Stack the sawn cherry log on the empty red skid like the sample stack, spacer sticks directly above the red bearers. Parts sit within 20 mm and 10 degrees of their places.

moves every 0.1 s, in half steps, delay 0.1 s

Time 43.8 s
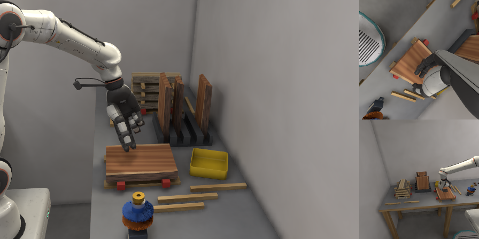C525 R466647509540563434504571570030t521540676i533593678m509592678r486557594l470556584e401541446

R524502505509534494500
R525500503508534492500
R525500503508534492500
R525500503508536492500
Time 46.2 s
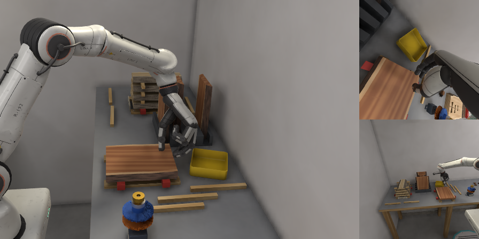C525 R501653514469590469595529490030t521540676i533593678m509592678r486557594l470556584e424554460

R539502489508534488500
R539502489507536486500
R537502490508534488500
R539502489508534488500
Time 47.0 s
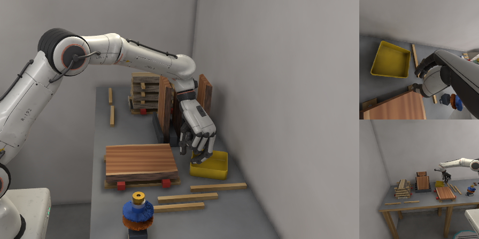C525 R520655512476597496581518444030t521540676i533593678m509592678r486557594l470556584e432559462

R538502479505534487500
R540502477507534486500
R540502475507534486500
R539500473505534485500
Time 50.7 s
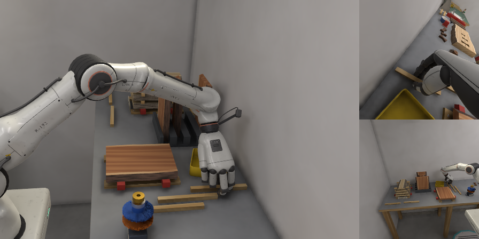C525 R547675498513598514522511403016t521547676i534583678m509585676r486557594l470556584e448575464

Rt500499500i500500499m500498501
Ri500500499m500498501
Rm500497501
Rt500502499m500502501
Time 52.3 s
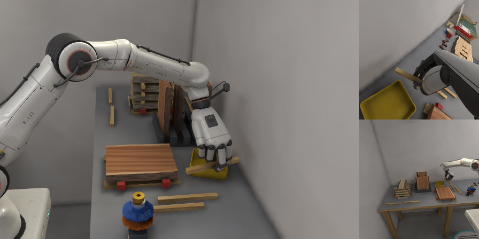C525 R539654503509598517544512411012t521549676i534582678m509583677r486558582l469558573e437561459

R455492518502462500500i499494498
R455490518500464500500r500502499
R455490520500464500500
R455492520502462500500
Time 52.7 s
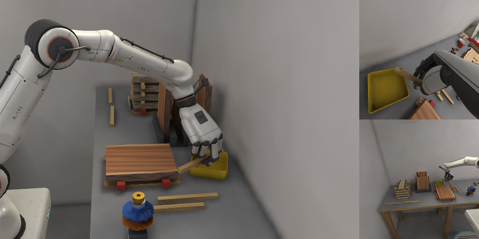C525 R529653508503598519568512427012t521549676i534582678m508583677r486560580l469559572e427553454

R455492518502462502500
R457490518500464502500
R455490520500464500500
R455492520502462500500
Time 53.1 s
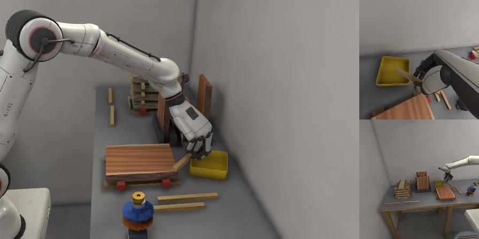C525 R520652512498598519584512447012t521549676i534582678m508583677r486560580l469559572e420547449

R455492520502462500500
R455490518502464500500
R455490520500462502500
R457490520500462502500
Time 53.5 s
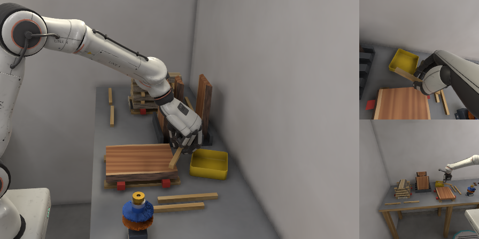C525 R509650518493598518596511476012t521549676i534582678m508583677r486560580l469559572e413544445

R455492520502462502500
R455490520502464502500
R455492520502464502500
R461502517502466500500
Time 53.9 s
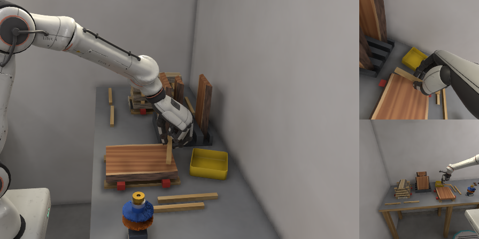C525 R499649523488598515599512505012t521549676i534582678m508583677r486560580l469559572e408541441

R466512514502472500500m500496498r499501499
R479524509502484502500
R492528502500494502500
R499520496500498502500
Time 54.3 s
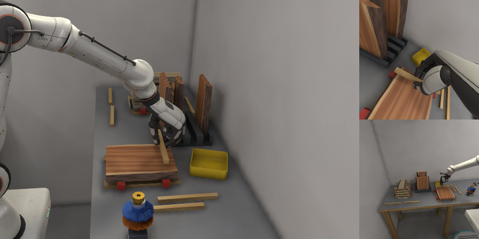C525 R493653526486598513597511522012t521549676i534582678m509582677r485561580l469559572e406541440

R499506496t501505499i499496499m500497499
hold
hold
R500506498502502500500l500500501
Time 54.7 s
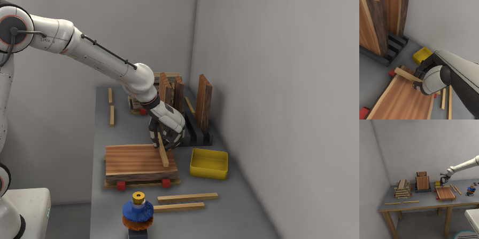C525 R493655525485598513597512522012t521548676i534582678m509582677r485561579l469559572e407541440

R500516500
R500522498500502500500
R500518498
R500516498
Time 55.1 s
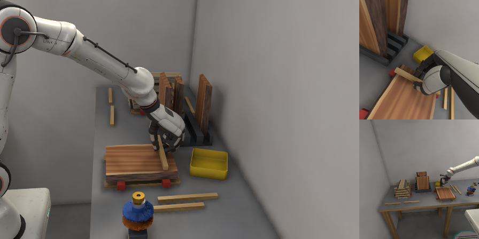C525 R493658526485598513597512521012t521548677i534582678m509582677r485561580l468559573e408542442

R500512498
hold
R499500496
hold
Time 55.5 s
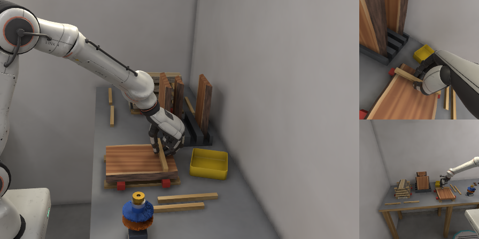C525 R493661526485598513597512521012t521548677i534582678m509582677r485561580l468559573e409542443

hold
Rt501504499i500497499m500498499r500500501
Rt500502500i500499500m500499500r501500500
Rt500499500i500501500m500501500r500500499
Rt500499500i500502500m500502500r500500499
Rt500498500i500502500m500502500
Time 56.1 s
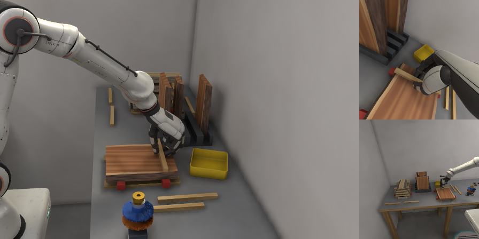C525 R493661526485598513597512521014t521547677i534582678m509582677r486561580l468559573e409542443

Rt500498500i500503500m500503500
Rt500497500i500504500m500503500r500500501
Rt500499500i500504500m500503500r500498506l500500504
Ri500503500m500503501r500498505l501497507
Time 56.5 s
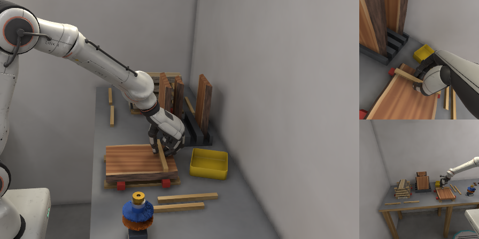C525 R493661526485598513597512521020t521545677i534586678m509586677r486561580l468559573e409542443

Rr500498509l501498504
Rl501498506
Rr500499507l501499505
Rr500500503l501498504
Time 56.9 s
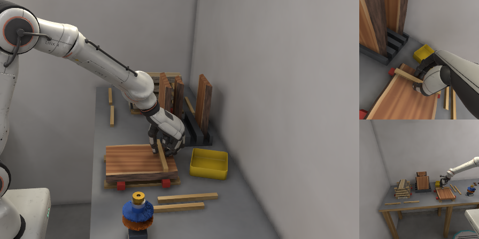C525 R493661526485598513597512521023t521544677i534588678m509588678r486558589l469557579e409542443

Rr500499502l501500502
Rm500501500
R498496498t500498500i500502500m500503500
R498482498t500496500i500504500m500505500l500500501
R502464498500502500500i500503500r500500501
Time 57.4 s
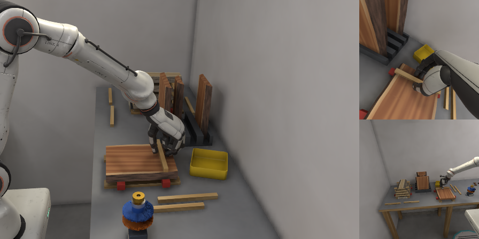C525 R493660526485598513597512521025t521543677i534589678m509590678r486557593l470556584e409542443

R512450491498510502500m500501500
R523450485495518505500
R534472476492526508500
R541498473490530510500
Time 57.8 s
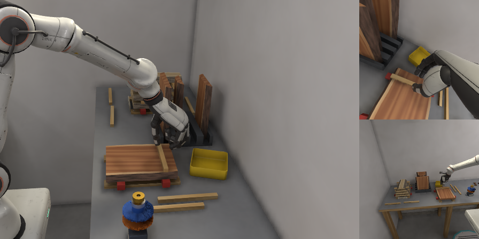C525 R497651524484598513598515511030t521541677i534592678m509592678r486557594l469556584e408541441

R543510470490534510500
R544510468490536508500
R542508468491536504500
R542508466490536502500
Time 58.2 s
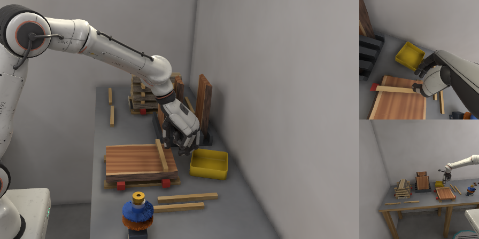C525 R506653517480597511596522484030t521541677i534592678m509592678r486557594l469556584e415544446

R540506467490536502500
R539506465490536502500
R537506465490536500500
R535504464490536500500
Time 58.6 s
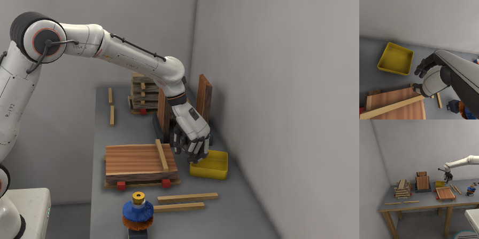C525 R515654510481598510588522457030t521541677i534592678m509592678r486557594l469556584e422548450

R535502464491536498500
R533502464491536498500
R531504465491536496500
R529502465491536496500
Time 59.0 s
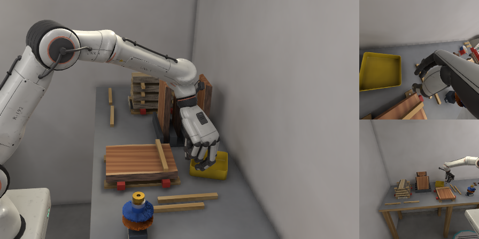C525 R523655503484598509573518433030t521541677i534592678m509592678r486557594l469556584e428553453

R527502463491536496500
R527502463490536494500
R527502463490536492500
R523500466492534492500
